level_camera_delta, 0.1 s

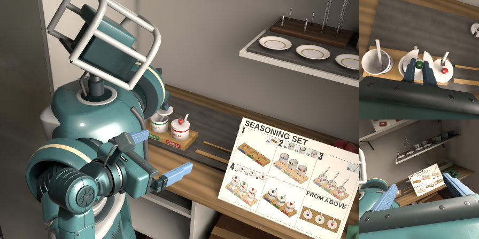R -11 519 679, 68 15 72, 71 11 -69, 110. L -30 943 1537, 32 83 46, 84 -2 -54, 18. Base. Camera 1089, 2 55 84, 100 -4 0

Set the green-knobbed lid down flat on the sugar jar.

R500500500 L484511499500490500494 B500500500
